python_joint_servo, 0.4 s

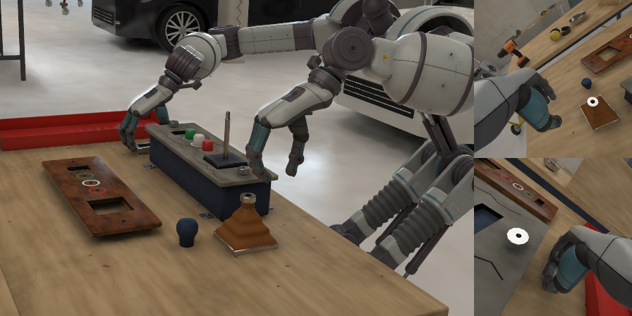R joints 107 47 -82 110 -133 68 -123, 773 -124 29, 1 -1 -100, 98 19 1, 65, tips 21 14 153, 30 100 155, 6 100 154. L joints 8 87 35 109 73 -68 30, 655 596 198, 1 0 -100, -98 -19 -1, 43, tips 22 -27 153, 30 -90 154, 6 -90 155. Torso joints 347. Base. Camera 1107 1714 606, -30 -90 -31, -95 30 6
right.servo_j([1.859, 0.826, -1.425, 1.928, -2.316, 1.192, -2.144])
right.gripper.move(0.065)
right.move_thumb(0.021, 0.014, 0.153)
right.move_index(0.030, 0.100, 0.155)
right.move_middle(0.006, 0.100, 0.154)
left.servo_j([0.147, 1.514, 0.618, 1.903, 1.267, -1.192, 0.522])
left.gripper.move(0.043)
left.move_thumb(0.022, -0.027, 0.153)
left.move_index(0.030, -0.090, 0.154)
left.move_middle(0.006, -0.090, 0.155)
torso.move(0.347)
base.move(0.000, 0.000, 0.000)

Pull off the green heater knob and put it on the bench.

right.servo_j([1.913, 0.821, -1.393, 1.954, -2.255, 1.258, -2.152])
right.gripper.move(0.076)
right.move_thumb(0.021, 0.010, 0.153)
right.move_index(0.030, 0.107, 0.155)
right.move_middle(0.006, 0.106, 0.154)
left.servo_j([0.148, 1.513, 0.618, 1.903, 1.267, -1.192, 0.521])
left.gripper.move(0.042)
